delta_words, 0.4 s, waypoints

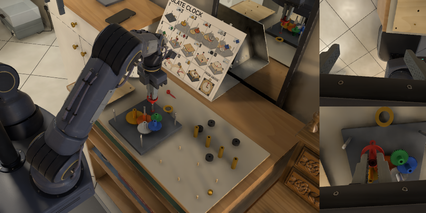R -20 798 848, 1 100 0, 65 0 -76, 13. L -392 576 1096, 0 100 0, 65 0 -76, 110. Base. Camera 914, 1 71 70, 100 -1 0

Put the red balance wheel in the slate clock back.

R right 1 down 3 close 13 L right 0 tipaway 0 B500500500
